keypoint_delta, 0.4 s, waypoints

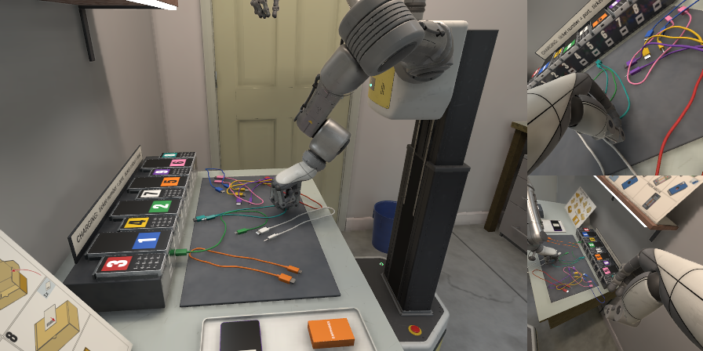R 23 -32 1284, 12 99 -12, -71 0 -70, 23, tips 15 31 134, 25 70 135, 6 71 135, -11 71 131. L 63 467 803, 0 100 0, 99 0 17, 0, tips 19 -47 122, 20 -57 124, 7 -49 68, -11 -47 60. Base. Camera 487, 0 41 91, 100 0 0

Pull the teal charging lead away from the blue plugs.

R499501501504499504497499497t500500500i500500500m500500500 L500505501499499500499499500t503477487i505523484m500500500r500500500 B500500500
